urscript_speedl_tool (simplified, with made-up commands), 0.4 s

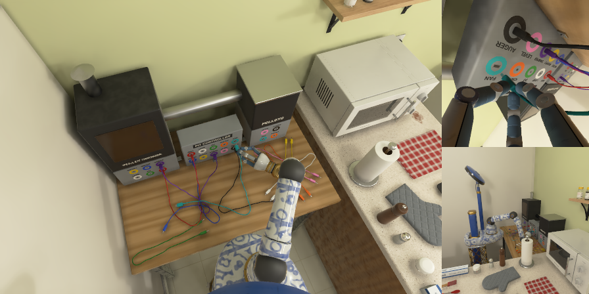R 82 1216 659, -86 -1 51, -51 0 -86, 9, tips 0 -17 146, 8 5 151, -10 3 149. Base. Camera 1335, -1 87 49, 100 1 0

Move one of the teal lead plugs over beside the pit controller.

speedl(in_tool([-0.002, -0.009, 0.001, 0.00, 0.30, -0.27]), a=5)
rq_move(255)
set_thumb([0.000, 0.000, 0.000])
set_index([0.000, 0.000, 0.000])
set_middle([0.000, 0.000, 0.000])
set_base([0.000, 0.000, 0.000])
